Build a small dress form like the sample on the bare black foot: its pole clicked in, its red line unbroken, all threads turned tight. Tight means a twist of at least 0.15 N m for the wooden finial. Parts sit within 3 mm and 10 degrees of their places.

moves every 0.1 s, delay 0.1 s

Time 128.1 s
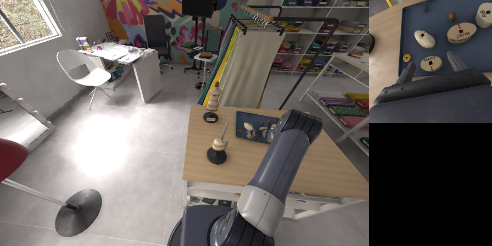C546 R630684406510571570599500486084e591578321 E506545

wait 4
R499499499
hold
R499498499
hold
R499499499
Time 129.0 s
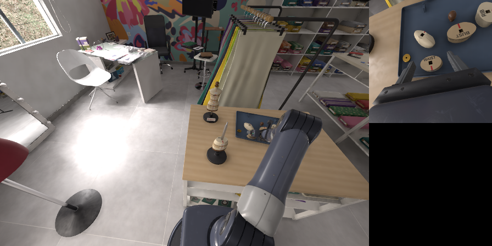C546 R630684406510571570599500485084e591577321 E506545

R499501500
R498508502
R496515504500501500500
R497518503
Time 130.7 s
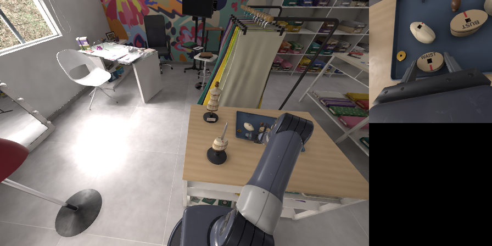C546 R629693408511571570599500484066e592584325 E506545

R499497499500500500490
R500486499
R499472498
R493462492
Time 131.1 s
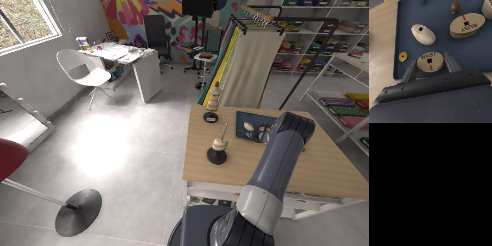C546 R628685407511571570599500484066e591580323 E506545

R486458484500499500500
R478462475500498500500
R472467468500497500500
R468469465500496500500
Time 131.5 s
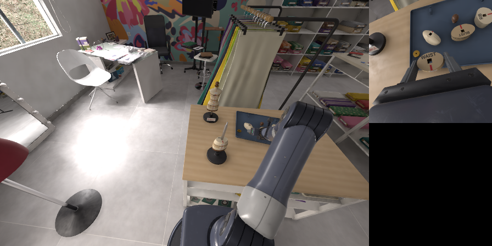C546 R620671397510571570599500487066e584562314 E506545

R467472465500495500500
R466473465500495500500
R466473466500495501500
R465473466500496501500
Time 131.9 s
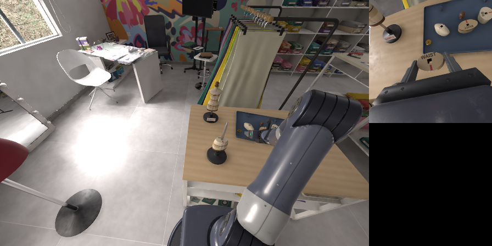C546 R604657381504571571600500494066e575547302 E506545

R465473466500496500500
R464472467500495500500
R464471469500495500500
R464470470500495501500
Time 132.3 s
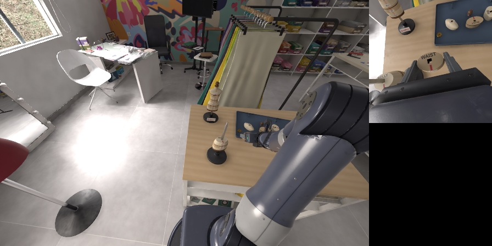C546 R590646368501570571600499500066e563535286 E506545

R464469471499495501500
R464468474499496500500
R464466476500496500500
R465464480500495500500
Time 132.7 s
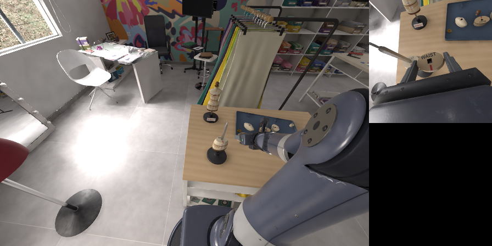C546 R574631357496571571600500506066e548528265 E506545

R466463483499495500500
R468462488499496501500
R473464493
R480470497500499500500
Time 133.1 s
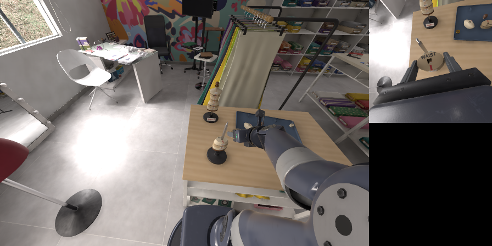C546 R559614351492571570599500511066e538528244 E506545

R486477500
R493487501
R498495501
hold
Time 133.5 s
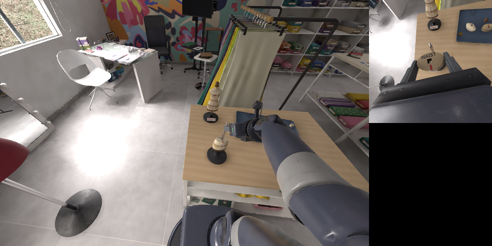C546 R556609351492571570599500511066e537530238 E506545

hold
R500500500
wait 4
R501500500
R502501501
hold
hold
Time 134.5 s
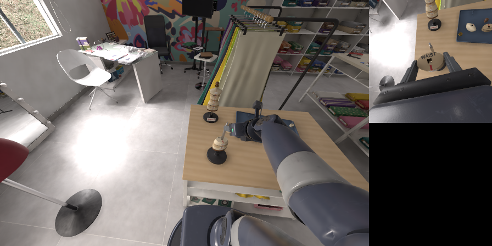C546 R557609351492571570599500512066e537529239 E506545

hold
R499500513
R499500527
R499503535
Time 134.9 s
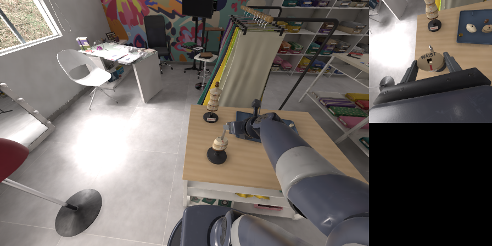C546 R556609357492571570599500511066e539528245 E506545

R499505535
R499508527
R500511516
R500513506
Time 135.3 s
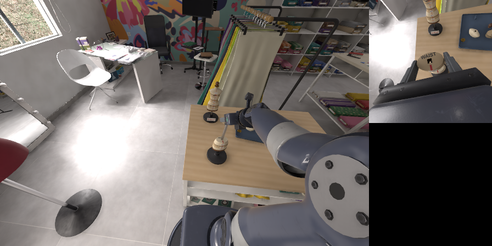C546 R556614369492571570599500512066e543528258 E506545

R500513501
R500515499
R500519499
R501522500
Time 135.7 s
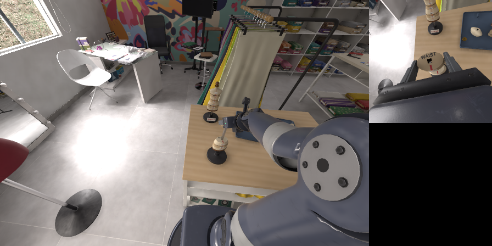C546 R556620369492571570599500511066e544528263 E506545

R500524500
R500525501
R500527500
R501526500
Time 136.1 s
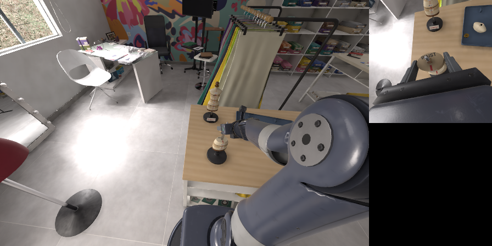C546 R556632369492571570599500511066e547529271 E506545

R501523500501500500500
R500522500
R500522501
R501520501
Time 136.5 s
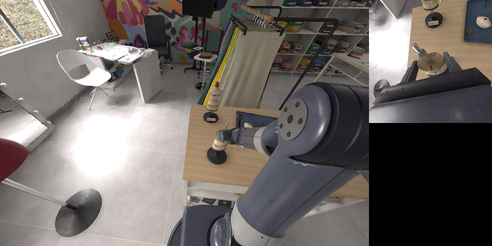C546 R556643369492571570599500511066e549531281 E506545

R501518500
R501516500
R501513501
R501507501
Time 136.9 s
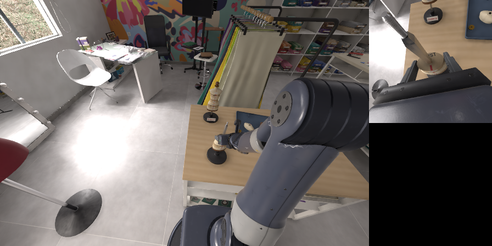C546 R556649369492571570599500512066e551534288 E506545

R501502500
hold
hold
R501502500499501500518
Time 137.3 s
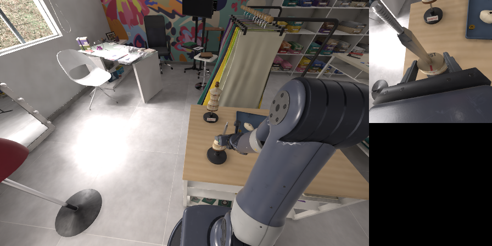C546 R556649369492570571599500511066e551534289 E506545

hold
R500501501500500500500
hold
R500499499
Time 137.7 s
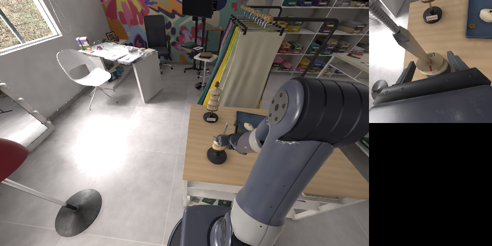C546 R556650369492571570599500511084e551534289 E506545

hold
R501496493
R502491483
R504486471
